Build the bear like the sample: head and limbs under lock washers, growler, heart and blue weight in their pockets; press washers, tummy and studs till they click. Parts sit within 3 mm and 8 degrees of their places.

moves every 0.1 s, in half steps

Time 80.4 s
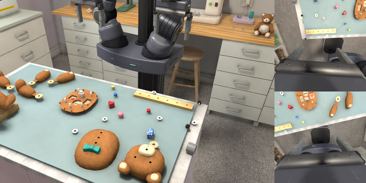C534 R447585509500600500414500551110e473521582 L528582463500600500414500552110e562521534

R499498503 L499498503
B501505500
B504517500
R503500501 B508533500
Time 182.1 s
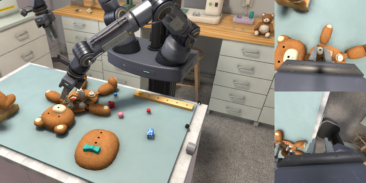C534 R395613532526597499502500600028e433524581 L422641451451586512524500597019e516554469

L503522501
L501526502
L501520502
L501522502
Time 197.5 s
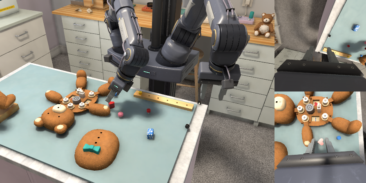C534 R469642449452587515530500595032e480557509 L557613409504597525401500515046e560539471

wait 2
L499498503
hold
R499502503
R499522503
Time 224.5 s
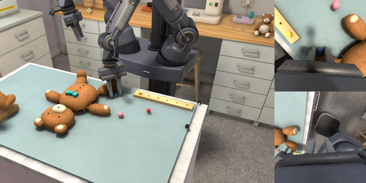C534 R427613536526597500502499600033e446521597 L474650466510598481410501456030e505534512

hold
hold
hold
hold
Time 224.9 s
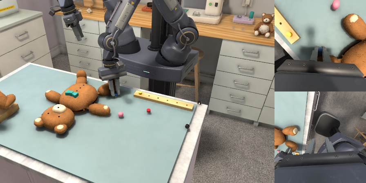C534 R427613536526597500502499600033e446521597 L473650466510598481410501456014e506533512

hold
hold
L500484500
L500458500
L487438499501506502500
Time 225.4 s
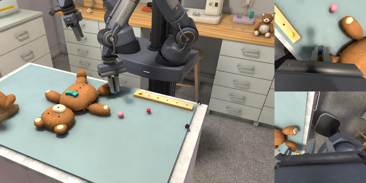C534 R427613536526597500502499600033e446521597 L473644466509598481410500457014e508532513

L460430497500520500500
L434436498500532500500
L418446496500538500500
L413460495500540500500
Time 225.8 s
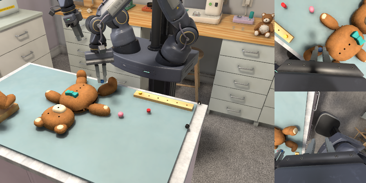C534 R427613536526597500502499600033e446521597 L458632465505598480402500479014e510530513

L409466495498544501500
L418480496498540501500
L434498498501532502500
L462508498501518502500
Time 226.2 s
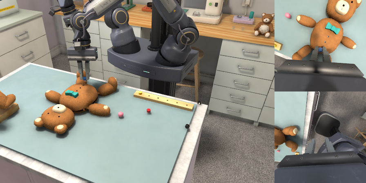C534 R426613536526597500502499600033e446521597 L441629464499598479400500505014e504535509

L487504499
L498500501498502501500
hold
L503500501500500500500
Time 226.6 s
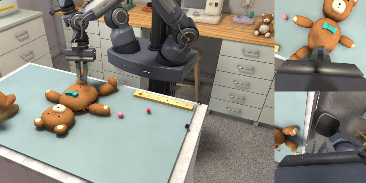C534 R427613536526597500502499600033e446521597 L440630464499598479400500507014e503536509

L504504500
L504514498
L504520498
L503518501
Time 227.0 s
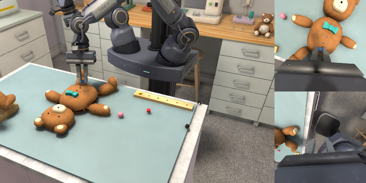C534 R427613536526597500502499600033e446521597 L440633464499598479400500507014e502537509

L503516501
L503516501
L504518500
L504520500
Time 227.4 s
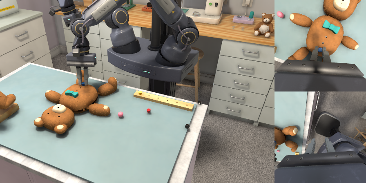C534 R427613536526597500502499600033e446521597 L440635464498598478400500507014e501538508

L504524500
hold
L504516500
L504506500
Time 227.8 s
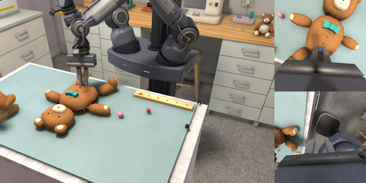C534 R427613536526597500502499600033e445521597 L440636464498598478400500507014e501538508

L504500500
hold
hold
L503498501500500500516
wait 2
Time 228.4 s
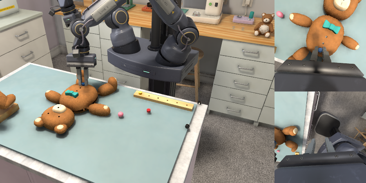C534 R427613536526597500502499600033e446521597 L440636464499598479400500507014e501538508

hold
hold
hold
L504494500
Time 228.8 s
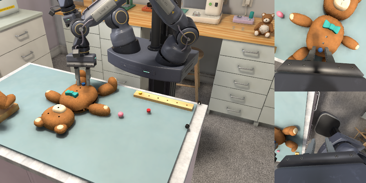C534 R427613536526597500502499600033e446521597 L440636464499598479400500507030e501538508

L512474502
L523454503503500501500
L558462504506498500500
L596486505510498498500
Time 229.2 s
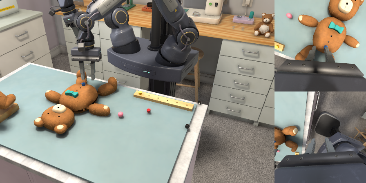C534 R427613536526597500502499600033e446521597 L449629465499598482400500506030e507533508

L620508508513496499500
L628520511513496499500
L633526511513496499500
L630528510513496499500
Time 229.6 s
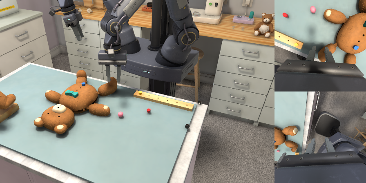C534 R427613536526597500502499600033e446521597 L476634467500600491400500504030e524525505

L628530511513498499500
L621532510513498499500
L594536508511498500500
L563538506506498500500
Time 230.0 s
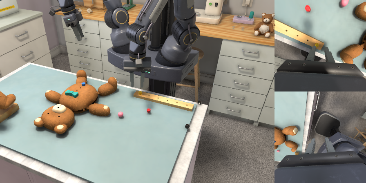C534 R427613536526597500502499600033e446521597 L499641469499600499400499502030e538522501

L529524503
hold
hold
hold
hold
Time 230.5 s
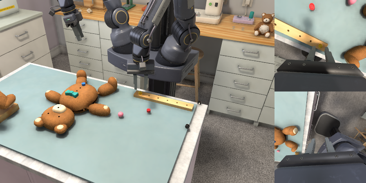C534 R427613536526597500502499600033e446521597 L501644469500600500400500502030e538523499

L502524499
L502542499502500499500
L500530500
L500510500
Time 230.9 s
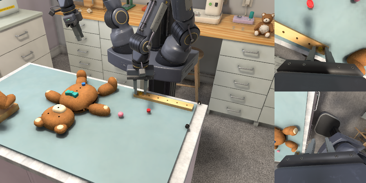C534 R427613535526597500502499600033e446521597 L501650468501600501400501502030e533525496

hold
hold
L503498501500500500470
hold
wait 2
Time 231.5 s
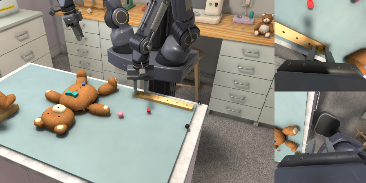C534 R427613536526597500502499600033e446521597 L501650469501600501400501502026e533525496

hold
L503500501
L501496502
L498476501
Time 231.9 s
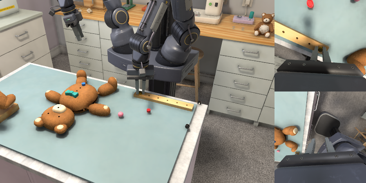C534 R427613536526597500502499600033e446521597 L501649469501600501400501502014e533525496

L488454498
L459446496
L429448491
L406458488500502500500
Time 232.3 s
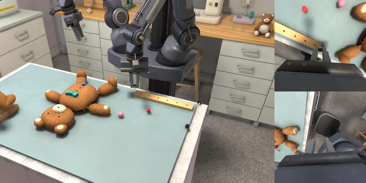C534 R427613536526597500502499600033e446521597 L492639467500600500400500502014e534523500

L394466486498504501500
L392472485
L387472485500504500500
L390474486
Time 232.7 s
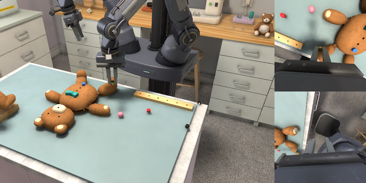C534 R427613536526597500502499600033e446521597 L468632464501600500400501505014e521528499

L389476484499502503500
L392480487499502503500
L399484486499504503500
L425500488
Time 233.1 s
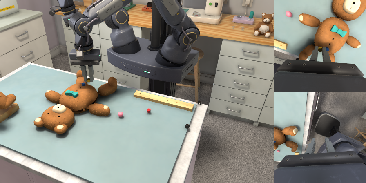C534 R427613536526597500502499600033e446521597 L445628460501600500400501507014e506538497

L451512492
L479510496
L496502500
hold
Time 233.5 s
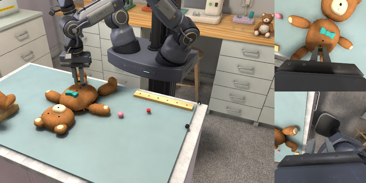C534 R427613536526597500502499600033e446521597 L438630459500600500400500507014e501543496

hold
L504510498
L504520498
L504520498
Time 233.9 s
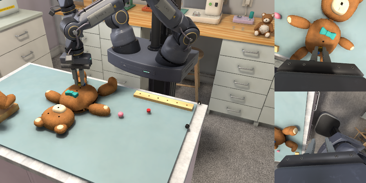C534 R427613536526597500502499600033e446521597 L438633459500600500400500507014e501544496

L502514499
L503514501
L503518501
L503520501
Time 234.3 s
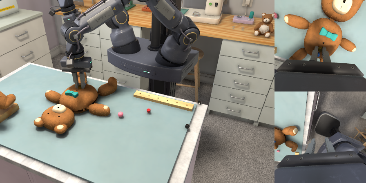C534 R427613536526597500502499600033e446521597 L438636459500600500400500507014e500545495

L503524501
hold
hold
L504512500
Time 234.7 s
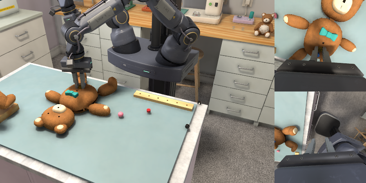C534 R427613536526597500502499600033e445521597 L438636459499600499400499507014e500545495

L504504500
L504502500
hold
hold
L503498501
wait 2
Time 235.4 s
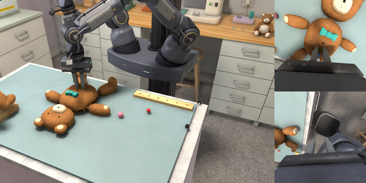C534 R427613536526597500502499600033e446521597 L438636459500600500400500507014e500545495

hold
L503498501500500500516
hold
hold
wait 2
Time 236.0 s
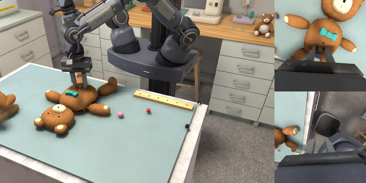C534 R427613536526597500502499600033e446521597 L438636459500600500400500507030e500545495

hold
L506490500
L512468497
L531456491
L568470482
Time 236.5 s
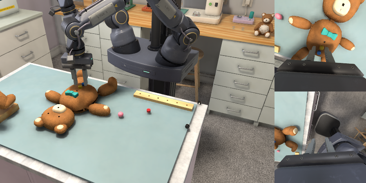C534 R426613536526597500502499600033e446521597 L441631458500600500400500507030e503542496

L600490471500502500500
L616508466
L622518466
L627522466
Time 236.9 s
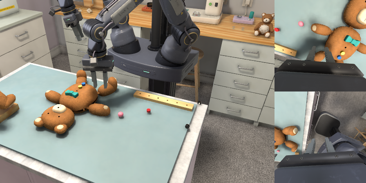C534 R427613536526597500502499600033e446521597 L464631452500600500400500508030e518533493

L629522465500502500500
L625522467
L622524466
L624526465499502498500
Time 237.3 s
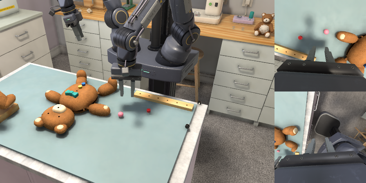C534 R427613536526597500502499600033e446521597 L491637444500600500400500509030e533529489

L607530470
L580536479
L549534488
L520516496
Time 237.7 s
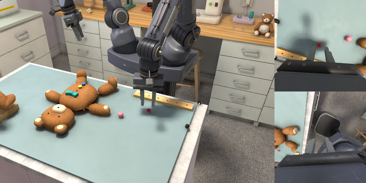C534 R427613536526597500502499600033e446521597 L508644439500600499401500510030e540529485

L506504500
L500498500500500500500
hold
L500506500
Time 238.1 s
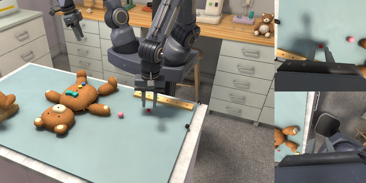C534 R427613536526597500502499600033e446521597 L509645439500600500401500510030e540530484

L500528500
L497538499503500501500
L498524501
hold
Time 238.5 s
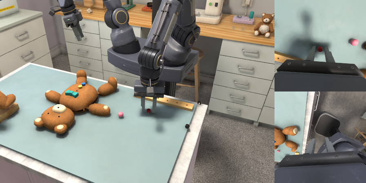C534 R427613535526597500502499600033e446521597 L509651438500600501401500510030e537533481

hold
hold
hold
L502500499500500500470
hold
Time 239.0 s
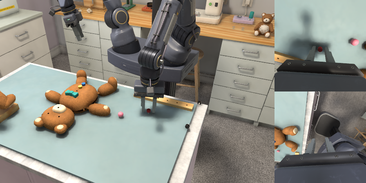C534 R427613536526597500502499600033e446521597 L509650438500600501401500510030e537533481

hold
L501498502
hold
hold
L501496502
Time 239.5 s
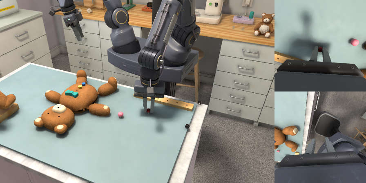C534 R427613536526597500502499600033e446521597 L509651438500600501401500510014e537533481

L491478504
L474456506
L443448513
L409450521
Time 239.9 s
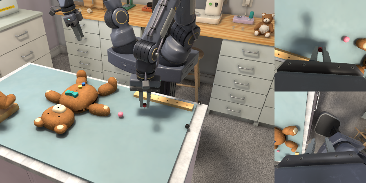C534 R427613536526597500502499600033e446521597 L502643440500600501401500510014e537530485

L387458526499498498500
L381466526
L381472526498498501500
L382472528
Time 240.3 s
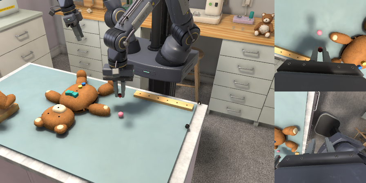C534 R427613536526597500502499600033e446521597 L477635445501600500400501509014e524532489

L382470528
L381470526501498502500
L381474526
L385478527
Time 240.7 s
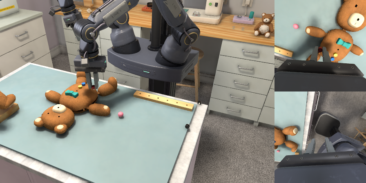C534 R427613536526597500502499600033e446521597 L451629450501600500400500508014e509539492

L411494520498498501500
L439510515
L469512509
L491504504
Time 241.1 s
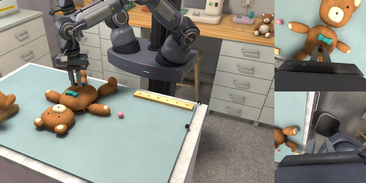C534 R426613536526597500502499600033e446521597 L436630454501600500400501507014e499547493

hold
hold
hold
hold
L504508498
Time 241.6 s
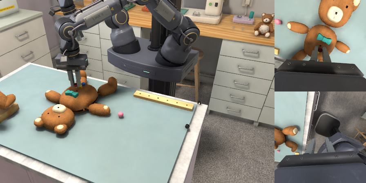C534 R427613536526597500502499600033e446521597 L435630454500600500400500507014e499547493

L503518497
L502518499
L503514501
L503516501
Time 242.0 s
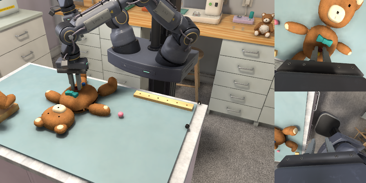C534 R427613536526597500502499600033e446521597 L435634453500600500400500507014e499549492

L503518501
L503520501
L503520501
L503520501
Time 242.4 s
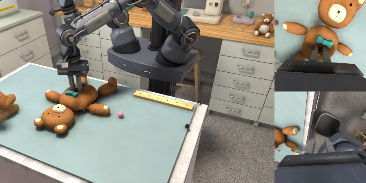C534 R427613536526597500502499600033e446521597 L435636453500600499400500507014e498549492

L503518501
L503510501
L503502501
L503500501
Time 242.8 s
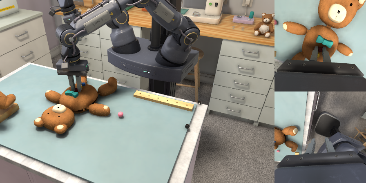C534 R426613536526597500502499600033e446521597 L435636453500600500400500507014e498550492

hold
hold
hold
L503498501500500500516
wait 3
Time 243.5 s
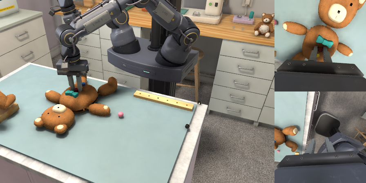C534 R427613536526597500502499600033e446521597 L435636453500600500400500507026e498549492

hold
hold
L504494500
L506470500500498500500
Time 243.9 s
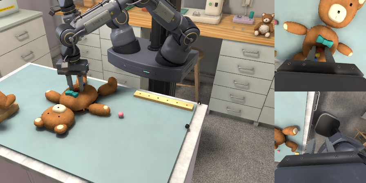C534 R427613536526597500502499600033e446521597 L436635453501600500400501507030e498549492

L514448496498492501500
L541452485496472500500
L571470472491450499500
L595492462488434498500
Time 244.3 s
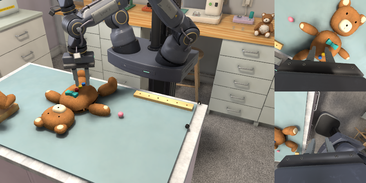C534 R427613536526597500502499600033e446521597 L446627449501600495402500481030e504542494

L608506459488424497500
L612512457489422494500
L610512458489422494500e511484517
L611514460490422491500
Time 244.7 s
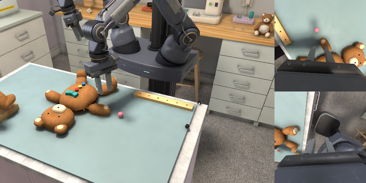C534 R427613536526597500502499600033e446521597 L469630440510599490429500430030e510536498

L614514461491420489500
L616514460493420488500
L613514463495424487500
L613514465496424486500
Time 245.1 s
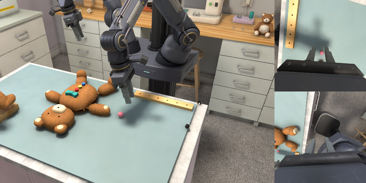C534 R427613536526597500502499600033e446521597 L494633432523597495480500402030e510536497

L612514466498422486500
L612514466501420487500
L610514467503422488500
L608514467505422487500
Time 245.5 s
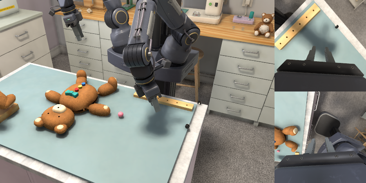C534 R427613536526597500502499600033e446521597 L518636424530594514539501408030e510542487

L608514467505422487500
L602516470506424489500
L600520471507426491500
L575528477507444495500
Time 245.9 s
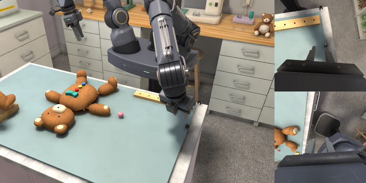C534 R427613536526597500502499600033e446521597 L539640418524591534582500442030e516553470

L550532485506462498500
L526522494504480498500
L508506499
hold
